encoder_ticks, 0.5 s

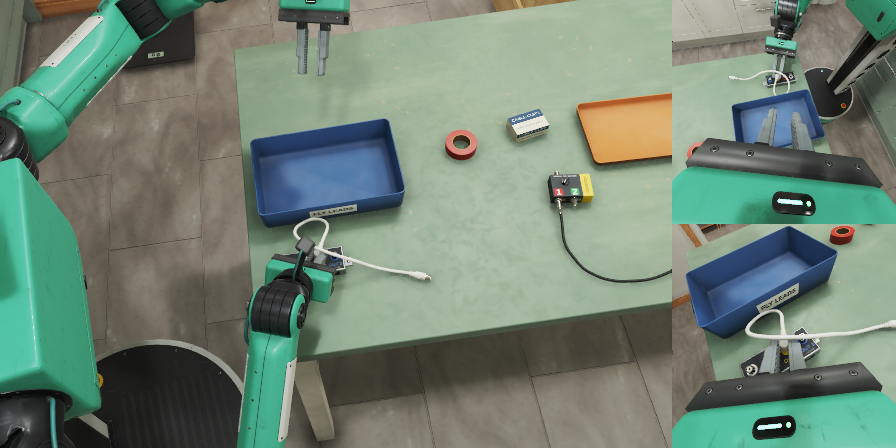R joints 27 15 -45 120 -149 70 5, 517 70 47, 46 67 -58, 83 -56 1, 12. L joints 80 50 -56 78 -54 108 -81, 596 298 271, -31 -65 -70, -86 50 -9, 22. Torso joints 553. Camera 442 -522 1173, 10 49 -87, 95 -30 -6
2353,2218,1536,3419,352,2850,2100,12,2955,2621,1406,2938,1434,3272,1123,22,553

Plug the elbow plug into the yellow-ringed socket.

2362,2215,1535,3420,357,2871,2106,0,2955,2622,1406,2940,1435,3272,1125,22,553
